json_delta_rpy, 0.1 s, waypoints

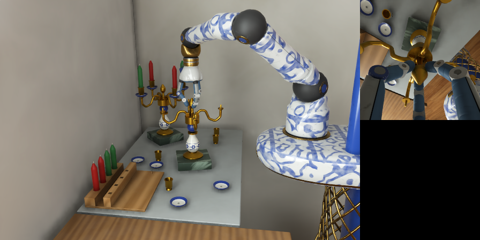R 483 -66 1059, 0 1 -100, -100 -8 0, 22, tips 0 -18 146, 14 10 146, -20 9 147. Base. Camera 258 1178 1395, 21 -93 -30, -98 -21 -3

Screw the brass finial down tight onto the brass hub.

{"arm": {"position": {"x": 0.5, "y": -0.9, "z": -1.0}, "rotation": {"roll": -0.2, "pitch": -0.5, "yaw": 50.0}, "grip": 0.20, "thumb": {"thumb_x": 0.0, "thumb_y": -3.7, "thumb_z": 0.3}, "index": {"index_x": 2.5, "index_y": 0.7, "index_z": 0.1}, "middle": {"middle_x": -2.1, "middle_y": 1.6, "middle_z": 0.2}}, "base": {"forward": 0.5, "left": -0.5, "turn_left": 0.0}}
